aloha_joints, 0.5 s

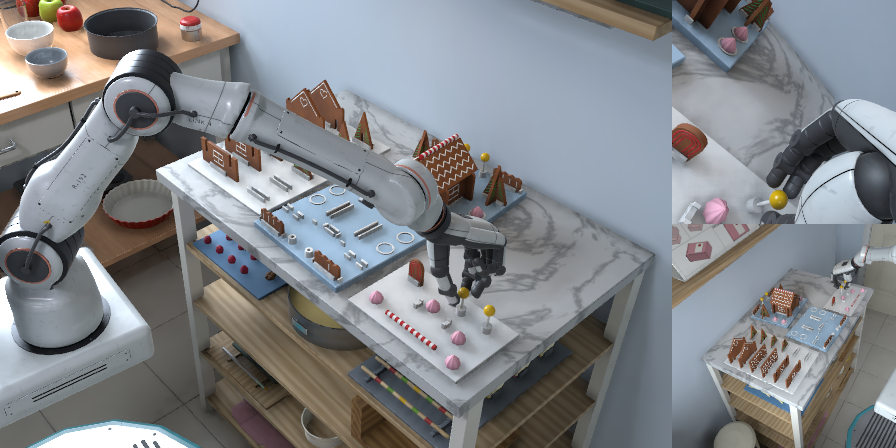R joints 39 30 87 25 36 -81, 658 -401 65, 2 -21 -98, 100 6 0, 24, tips 21 43 176, 34 88 178, 9 88 178, -14 57 94, -30 55 85. Torso joints 466. Base. Camera -168 -1126 1031, 48 64 -61, 81 -59 1
[0.683, 0.530, 1.526, 0.429, 0.625, -1.407, 0.17, 0.021, 0.043, 0.176, 0.034, 0.088, 0.178, 0.009, 0.088, 0.178, -0.014, 0.057, 0.094, -0.030, 0.055, 0.085, 0.466, 0.000, 0.000, 0.000]

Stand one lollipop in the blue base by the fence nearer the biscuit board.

[0.683, 0.530, 1.526, 0.429, 0.625, -1.407, 0.06, 0.021, 0.049, 0.176, 0.034, 0.078, 0.178, 0.009, 0.077, 0.178, -0.014, 0.057, 0.094, -0.030, 0.055, 0.085, 0.466, 0.000, 0.000, 0.000]
